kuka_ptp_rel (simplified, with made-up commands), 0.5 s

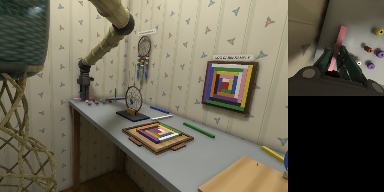R joints 85 -15 59 69 -83 -60 -83, 637 365 39, -1 1 -100, -23 -97 -1, 15. Torso joints 777. Camera -91 -620 289, 83 52 -18, 54 -84 8

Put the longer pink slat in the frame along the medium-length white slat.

PTP_REL {A1 8.89, A2 13.57, A3 -1.22, A4 22.95, A5 -4.20, A6 5.34, A7 31.44}
GRIP(0.0)
SET_torso({t1 -1.2})
